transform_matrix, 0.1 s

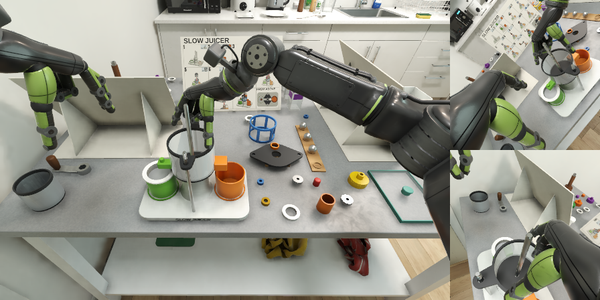R 510 80 1035, -32 31 -89, 69 73 1, 72, tips 15 -12 123, 15 106 124, 6 43 79, -10 39 67, -21 37 60. L 399 226 1140, 0 0 -100, -94 34 0, 95, tips 15 9 124, 23 -98 127, 7 -104 126, -10 -40 66, -21 -39 60. Base. Head 0 41. Camera 107 2 1335, 75 0 -66, 0 -100 0
right matrix: -0.652 0.688 -0.320 0.510 0.612 0.726 0.314 0.080 0.448 0.008 -0.894 1.035; gripper: 0.072; thumb: 0.015 -0.012 0.123; index: 0.015 0.106 0.124; middle: 0.006 0.043 0.079; ring: -0.010 0.039 0.067; little: -0.021 0.037 0.060
left matrix: -0.343 -0.939 -0.004 0.399 -0.939 0.343 0.004 0.226 -0.002 0.005 -1.000 1.140; gripper: 0.095; thumb: 0.015 0.009 0.124; index: 0.023 -0.098 0.127; middle: 0.007 -0.104 0.126; ring: -0.010 -0.040 0.066; little: -0.021 -0.039 0.060
base: 0.000 0.000 0.000
head: 0.000 0.719

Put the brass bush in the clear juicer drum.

right matrix: -0.652 0.688 -0.320 0.510 0.612 0.726 0.313 0.080 0.448 0.008 -0.894 1.035; thumb: 0.015 -0.013 0.123; index: 0.015 0.106 0.123; middle: 0.006 0.043 0.075; ring: -0.010 0.040 0.067; little: -0.020 0.038 0.060
left matrix: -0.343 -0.939 -0.003 0.399 -0.939 0.343 0.006 0.226 -0.004 0.005 -1.000 1.140; gripper: 0.096; thumb: 0.015 0.009 0.125; index: 0.024 -0.102 0.126
